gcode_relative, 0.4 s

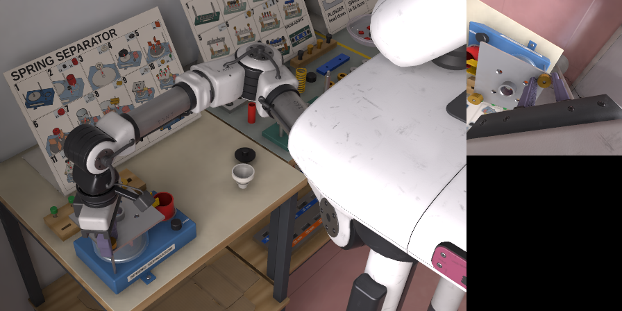R 596 238 136, 0 0 -100, -66 75 0, 31. Base. Camera -70 582 989, 53 -53 -67, -70 -71 0

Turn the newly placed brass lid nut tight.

G91 G1 X0.0 Y0.0 Z0.0 A0.0 B0.1 C30.2 S18.5
